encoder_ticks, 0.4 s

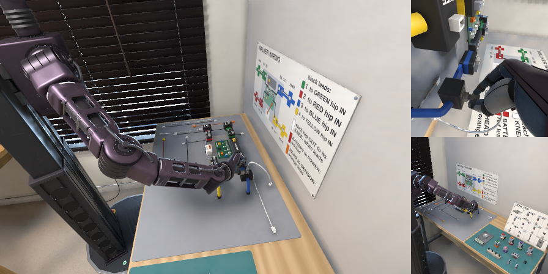R joints 16 58 -37 55 -7 30 6, 516 -465 111, 74 -32 -59, 49 85 17, 3, tips 12 28 105, 13 48 106, 5 38 52, -8 36 47, -18 35 43. Torso joints 753. Base. Camera 150 -823 646, 40 70 -60, 84 -54 -8
2225,2703,1627,2673,1971,2384,2116,3,12,28,105,13,48,106,5,38,52,-8,36,47,-18,35,43,753,0,0,2048

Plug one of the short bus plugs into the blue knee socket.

2230,2698,1624,2664,1968,2387,2116,0,17,50,96,17,26,95,5,38,52,-9,35,47,-18,36,43,753,0,0,2048
